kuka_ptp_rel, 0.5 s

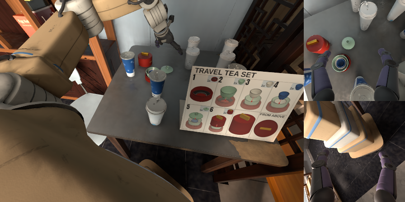R joints 11 65 -30 111 -79 11 150, 174 -282 723, -28 60 -75, 75 -35 -56, 126, tips 0 -74 146, 0 74 147. L joints 104 40 -88 75 -71 -17 -144, 621 352 980, 61 5 -79, 8 -100 0, 125, tips 0 71 146, 0 -71 146. Torso joints 424. Base. Camera 90 48 1287, 49 39 -78, 62 -78 0

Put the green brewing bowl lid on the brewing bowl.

R: PTP_REL {A1 -0.20, A2 0.13, A3 0.08, A4 0.19, A5 0.16, A6 -0.01, A7 0.03}
L: PTP_REL {A1 0.05, A2 0.15, A3 0.06, A4 0.34, A5 -0.12, A6 -0.07, A7 0.19}
L: GRIP(124.8)
SET_base({forward 64.3, left 44.4, turn_left -1.73})
